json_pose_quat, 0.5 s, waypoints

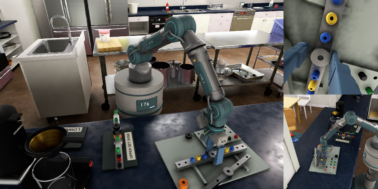R 649 119 32, 0 0 -100, -100 4 0, 50. Base. Camera 1120 -377 720, -81 29 -52, 34 94 -1
{"arm": {"position": [0.649, 0.119, 0.032], "rotation": [0.002, -0.691, 0.723, 0.000], "gripper": 0.050}, "base": [0.000, 0.000, 0.000]}

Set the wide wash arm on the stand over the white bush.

{"arm": {"position": [0.651, 0.120, 0.032], "rotation": [0.000, -0.691, 0.723, 0.000], "gripper": 0.029}}
